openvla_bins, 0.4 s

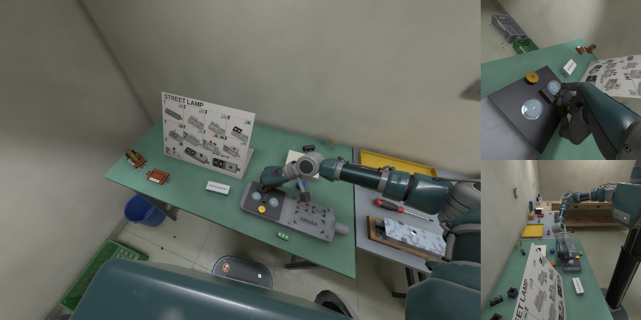R 114 119 667, -1 53 85, -99 -9 5, 4, tips 5 34 107, 29 60 108, 7 45 69, -10 42 62, -21 41 56. Base. Camera 1510, 0 -57 -82

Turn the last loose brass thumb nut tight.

128 128 128 128 128 128 0 131 126 127 127 129 127 128 128 128 128 128 128 128 128 128 128 128 128
